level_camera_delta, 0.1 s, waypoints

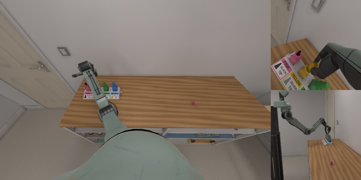R -387 591 604, 0 100 0, -34 0 94, 9, tips 20 35 148, 21 72 150, 8 54 76, -13 51 68. Base. Head 5 50. Camera 758, 0 77 64, 100 0 0

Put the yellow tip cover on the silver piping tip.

R500506500500500500491t501510498i502489497m500500500r500499501 B500500500 E501500
